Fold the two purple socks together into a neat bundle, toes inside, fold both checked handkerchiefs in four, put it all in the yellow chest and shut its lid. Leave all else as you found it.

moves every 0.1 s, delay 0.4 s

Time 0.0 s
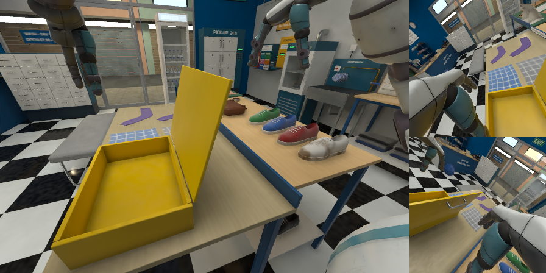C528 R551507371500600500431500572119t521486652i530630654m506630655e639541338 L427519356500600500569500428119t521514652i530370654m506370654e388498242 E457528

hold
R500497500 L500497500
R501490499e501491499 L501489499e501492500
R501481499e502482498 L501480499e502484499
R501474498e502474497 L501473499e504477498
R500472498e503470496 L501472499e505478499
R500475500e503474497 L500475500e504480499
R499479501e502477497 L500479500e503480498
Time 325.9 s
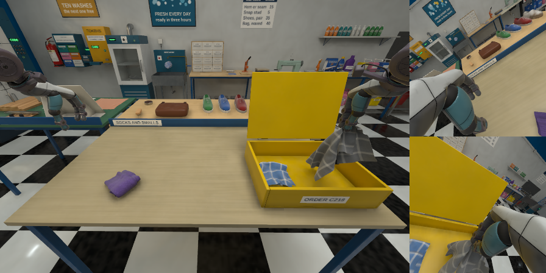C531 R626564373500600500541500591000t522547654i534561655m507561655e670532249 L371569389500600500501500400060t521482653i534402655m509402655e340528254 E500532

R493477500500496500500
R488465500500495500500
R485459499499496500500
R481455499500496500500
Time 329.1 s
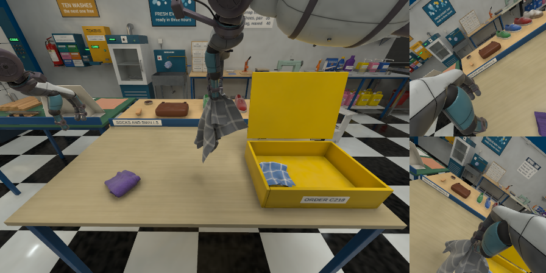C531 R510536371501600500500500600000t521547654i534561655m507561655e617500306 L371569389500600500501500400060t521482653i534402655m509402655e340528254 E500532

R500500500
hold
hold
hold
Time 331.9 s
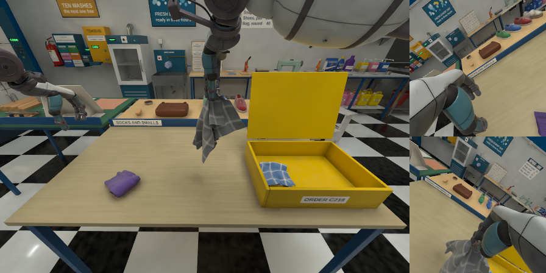C531 R508536371500600500499500600000t521547654i534561655m507561655e616500306 L371569389500600500501500400060t521482653i534402655m509402655e340528254 E500532

hold
hold
hold
hold
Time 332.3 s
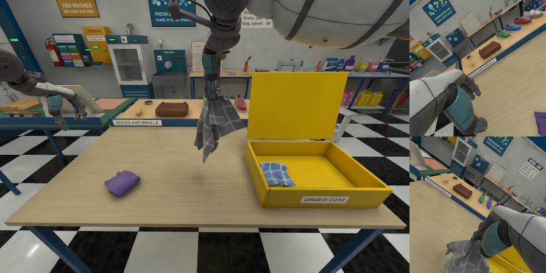C531 R508536371500600500499500600000t521547654i534561655m507561655e616500306 L371569389500600500501500400060t521482653i534402655m509402655e340528254 E500532

hold
hold
hold
hold
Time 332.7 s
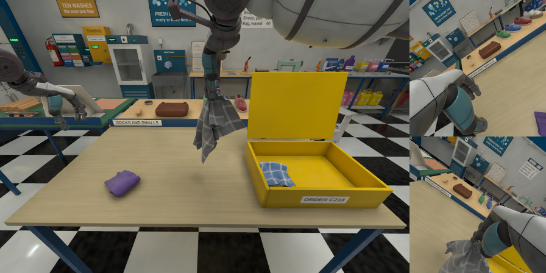C531 R508536371500600500499500600000t521547654i534561655m507561655e616500306 L371569389500600500501500400060t521482653i534402655m509402655e340528254 E500532

hold
hold
hold
hold
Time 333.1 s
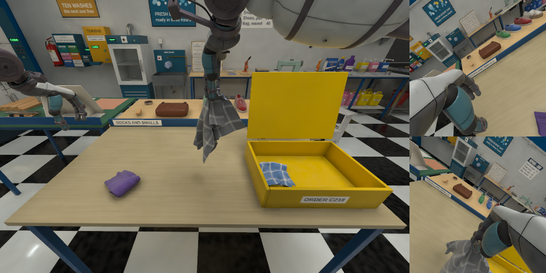C531 R508536371500600500499500600000t521547654i534561655m507561655e616500306 L371569389500600500501500400060t521482653i534402655m509402655e340528254 E500532

hold
hold
hold
hold
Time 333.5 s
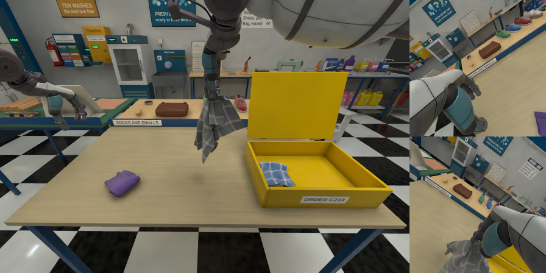C531 R508536371500600500499500600000t521547654i534561655m507561655e616500306 L371569389500600500501500400060t521482653i534402655m509402655e340528254 E500532

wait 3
R489504503 L504502500t500496500i500502500m500502500
R476508507 L508504500500501500500t500493500i500505500m500505500
R464512510e469498517 L511506500i500506500m500505500
R458514512e465498518 L512508499499502500500i500506500m500505500
R456514511e462501519 L516508498t500495499i499503499m500503499
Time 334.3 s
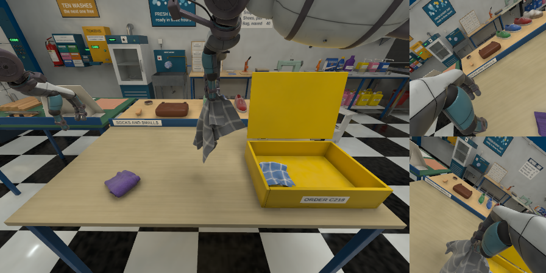C531 R508536371500600500499500600000t521547654i534561655m507561655e616500306 L371569389500600500501500400060t521482653i534402655m509402655e340528254 E500532

R456515511e461502518 L518508498500502500500t500500499i500501500m500501500
R457515511e459503517 L521509498t500501500m500501500
R457515512e460504515 L522510498500502500500
R457517511e461506514 L523511499500502500500
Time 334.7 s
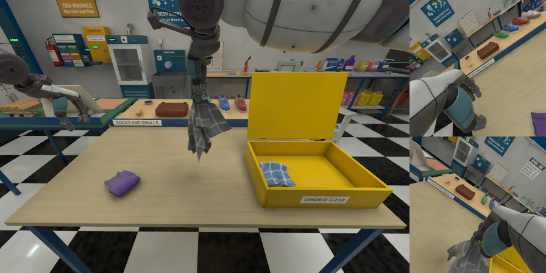C531 R496541374500600499499501600000t521547654i534561655m507561655e605500312 L376571389500600500499500400048t521475653i534408655m509407655e340528255 E500532

R459520510e462508513 L523510499500502500500
R464527508e468513512 L523510498500502499500
R472535506e477516510 L523511497500502499500
R485542503e489518508 L523511498
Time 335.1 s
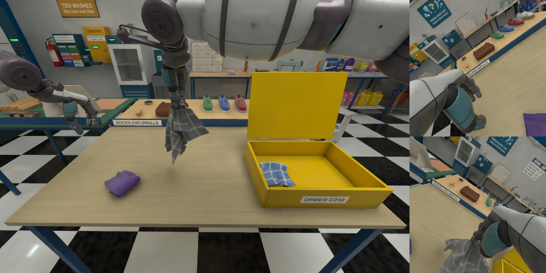C531 R477547379500600499499501600000t521547654i534561655m507561655e588501320 L384575388499600499497499400046t521475653i534409655m509409654e341528256 E500532

R498544501e501522507 L524511498500502500500
R510545500501500501500e512523505 L524511498
R519543500e521520502 L525510498500502500500
R526541500 L524510498500502500500
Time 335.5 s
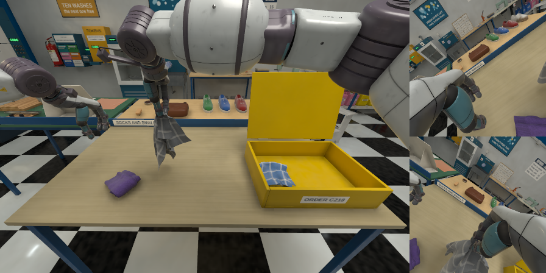C531 R462558383501600499499501600000t521547654i534561655m507561655e574506325 L393579387500600500494500400046t521475653i534409655m509410654e342528259 E500532

R529537500 L523509498
R531537500 L523511498500502500500e505497509
R532534501 L523511498500502500500
R534533501e530515494 L522510498
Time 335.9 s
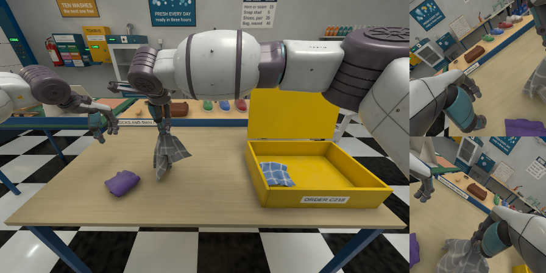C531 R465576383500600500499500600000t521547654i534561655m507561655e577514327 L403584387499600499492499400046t521475653i534409655m509410654e343528262 E500532

R536532500e532513492 L521510498500502500500
R537530500e533514491 L519509498
R538528501e534515489 L517507498500502499500
R540526500e533516488 L515507498
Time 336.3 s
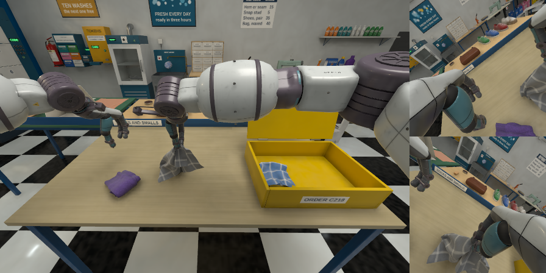C531 R477592383500600500499500600000t521547654i534561655m507561655e588523326 L413588386499600500489500401046t521475653i534409655m509410654e345527266 E500532

R541524500e534514486 L513505499500502500500
R542522500e534510484 L511505500500502500500
R543520501e535509482 L508504500500502500500
R543516501e536509480 L504502500
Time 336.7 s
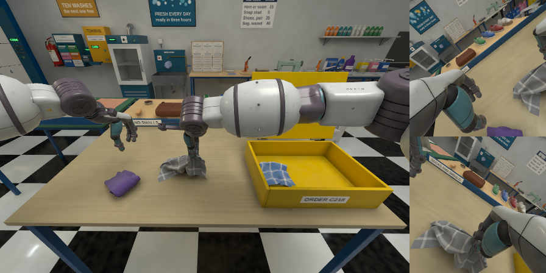C531 R492604383500600500499500600000t521547654i534561655m507561655e602529322 L421592385499600500487500401046t521475653i534409655m509410654e347527269 E500532

R542513500e533508480
R535508500e527503482 L500500500
R526504500e520502486
R514502501e511499492
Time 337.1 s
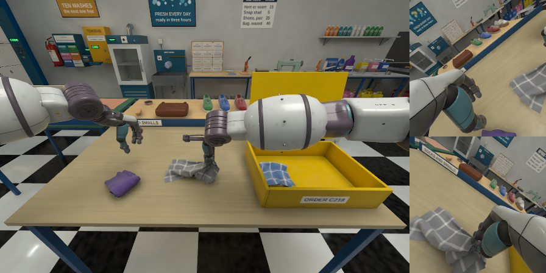C531 R510614383500600500499500600000t521547654i534561655m507561655e616534316 L425594385499600500484500401046t521475653i534409655m509410654e348528271 E500532

hold
hold
R499501499500500500500
hold
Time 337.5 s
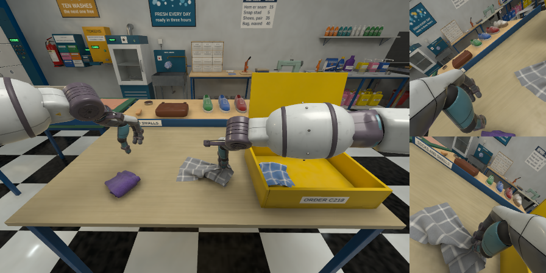C531 R524618384499600501499499600000t521547654i534561655m507561655e627536309 L426594385500600500484500401046t521475653i534409655m509410654e348528272 E500532

hold
L501498499
hold
hold
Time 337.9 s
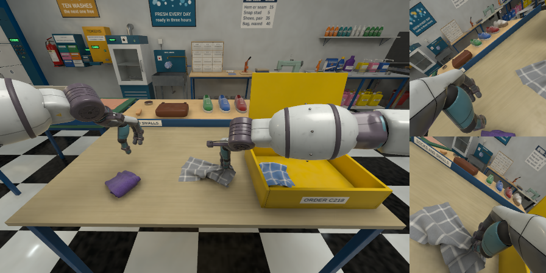C531 R526619384500600500499500600000t521547654i534561655m507561655e628537308 L426595385500600500484500401046t521475653i534409655m509410654e348528272 E500532

hold
L509502499t500499500i500501500
L520505498
L529508497
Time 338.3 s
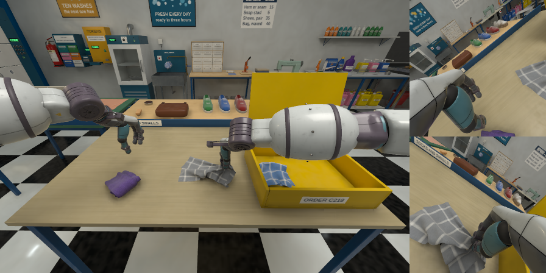C531 R526618384499600500499500600000t521547654i534561655m507561655e628537308 L426594385500600500484500401046t521475653i534409655m509410654e348528272 E500532

L534509496
L538510495
L542511495e518498524
L544512495e520495525
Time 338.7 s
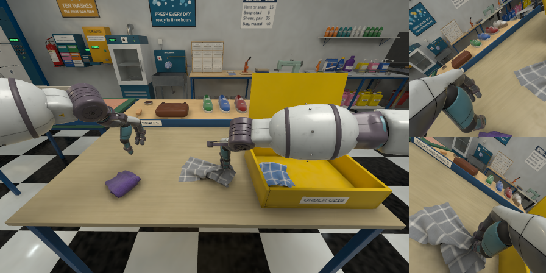C531 R526618384500600500499500600000t521547654i534561655m507561655e628537309 L431596385500600500484500401045t521475653i534410655m509410654e351528275 E500532

L544512495
L544511495
L544512495
R500500500 L544512495e526502527
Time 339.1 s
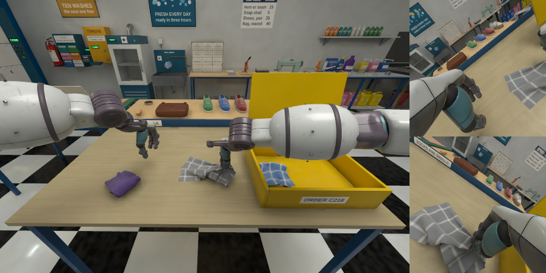C531 R526618384500600500499500600000t521547654i534561655m507561655e628536308 L445599383499600500484500401045t521475653i534410655m509410654e355527282 E500532

L542515496e527500526
L536521496
L528530496
L516533498
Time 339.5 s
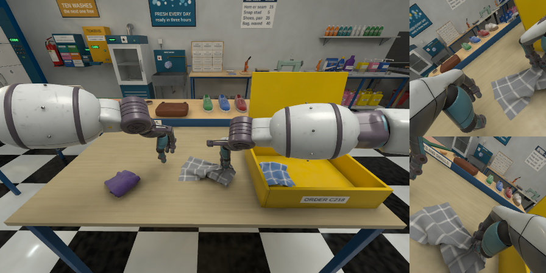C531 R526618384500600500499500600000t521547654i534561655m507561655e628536308 L463604381499600500484500401045t521475653i534410655m509410654e365527293 E500532

L505533500500500499500
L499530500
L499525499
L501518500
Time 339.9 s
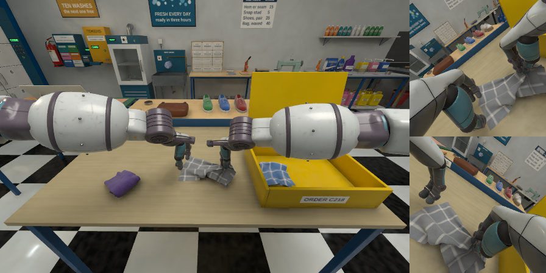C531 R526618384499600500499500600000t521547654i534561655m507561655e628536308 L478612380499600500484499401045t521475653i534410655m509410654e374529303 E500532

L501512500e502504502
L500506500
hold
Li500499500
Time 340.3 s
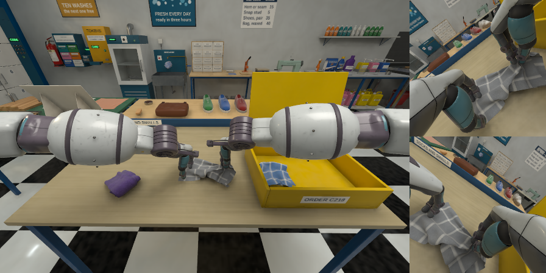C531 R526618384500600500499500600000t521547654i534561655m507561655e628536308 L480625379500600499484499401045t521475653i534410655m509410654e376536305 E500532

Lt500499500i500502500m500501500
Lt500495500i500505500m500505500
hold
Li500505500m500505500
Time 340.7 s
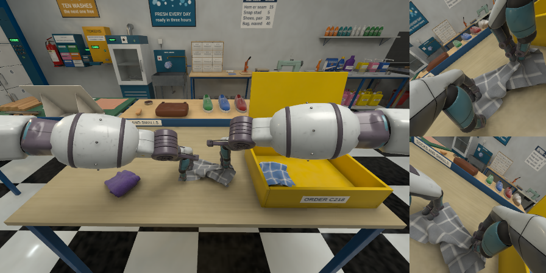C531 R526617384499600500499500600000t521547654i534561655m507561655e628536308 L480627380500600500484500401044t521474653i534410655m509410654e377537306 E500532

Lt500496500i500505500m500505500
Lt500496500i500505500m500505500
Lt500495500i500506500m500505500
Lt500495500i500506500m500505500
Lt500495500i500506500m500505500
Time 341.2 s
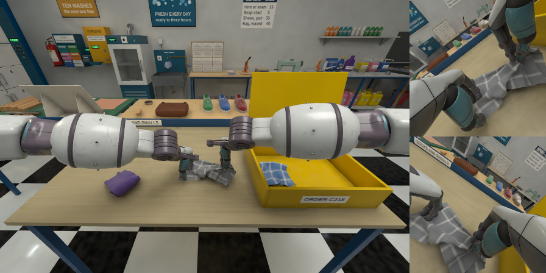C531 R526617384499600500499500600000t521547654i534561655m507561655e628536308 L480627380500600500484500401036t521471653i534415655m509415654e377537306 E500532

Lt500495500i500506500m500505500
Lt500494500i500506500m500505500
Lt500494500i500506500m500505500
Lt500493500i500506500m500505500
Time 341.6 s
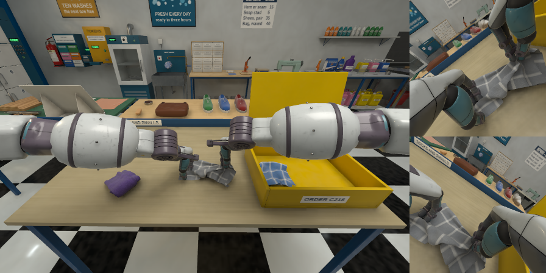C531 R526617384499600500499500600000t521547654i534561655m507561655e628536308 L480627380500600500484500401026t521467653i534421655m509421654e377537306 E500532

Lt500492499i500506499m500505500
Lt500491499i500507499m500505500
Lt500492499i500506500m500505500
Lt500493499m500505500
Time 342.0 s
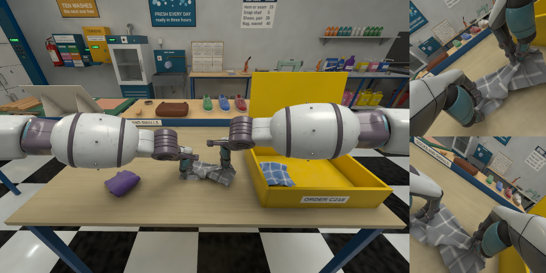C531 R526617384499600500499500600000t521547654i534561655m507561655e628536308 L480627380500600500484500401015t521463654i534428655m509428654e377537306 E500532

Lt500493499i499504499m500505500
Lt500492499m500505500
Lt501492498i499504499m500502499
Lt502482494i498508497m499506496
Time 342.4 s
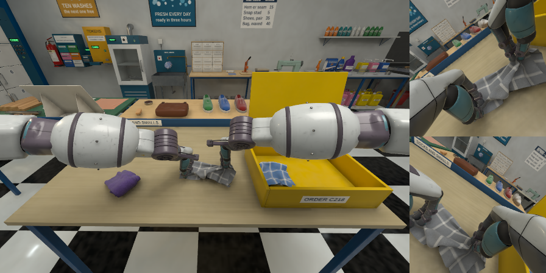C531 R526617384499600500499500600000t521547654i534561655m507561655e628536308 L480627380500600499484499401002t521457654i534436655m509434655e377537306 E500532

Lt503474490i497512495m498510494
Lt503472490i496512495m498511494
hold
Lt503474490
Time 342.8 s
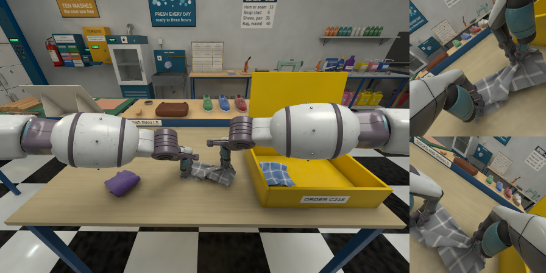C531 R526617384499600500499500600000t521547654i534561655m507561655e628536308 L480627380500600499484499401000t521456654i534438655m509438655e377537306 E500532

hold
hold
hold
hold
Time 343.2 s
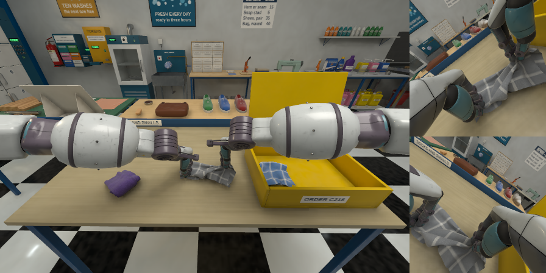C531 R526617384499600500499500600000t521547654i534561655m507561655e628536308 L480627380500600499484499401000t520453654i534439654m507439654e377537306 E500532

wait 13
R500493501 L499495501
R500484501500499500500 L499484501
R500473500e503484496 L500468501
R500466499500498500500e502480496 L500457500
R499459501500498500500e501479496 L499450503e498485497
R498457503500498500500e500480496 L496450505e497475493
R498456506500498500500e498479497 L494450509
R498456507499498500500e498479497 L494448510
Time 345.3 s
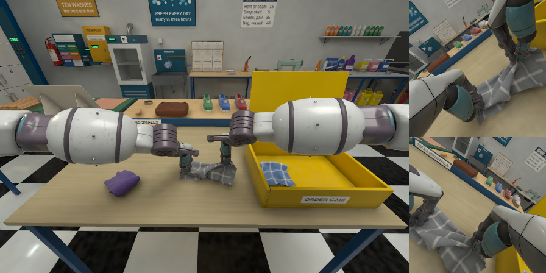C531 R526610384499600500498500600000t521547654i534561655m507561655e629531307 L480619380500600500484500401000t520453654i534439654m507439654e376531304 E500532

R498455507499498500500e498480497 L494449510
R497455507500498500500e496481498 L494449510
R497456507500498500500e496482498 L494450510
R497456507500498500500e494482499 L494450510
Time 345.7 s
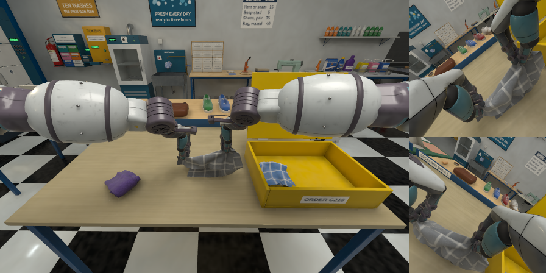C531 R525592385499600501495499600000t521547654i534561655m507561655e629523305 L479597382500600500484500401000t520453654i534439654m507439654e375521301 E500532

R498458507500498499500e493481499 L494451510
R498462506500498499500 L495454510
R499468506500498500500 L495463508
R499477504 L497472506
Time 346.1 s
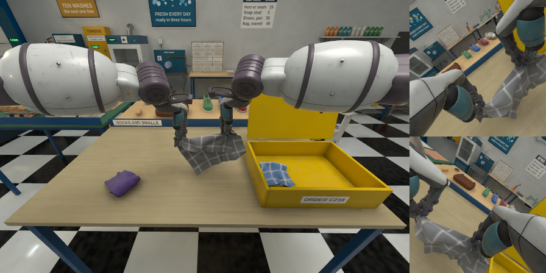C531 R524576388499600500492500600000t521547654i534561655m507561655e628517305 L476579386500600500484500401000t520453654i534439654m507439654e374514299 E500532

R500488503500499500500 L498485504
hold
hold
R500500500
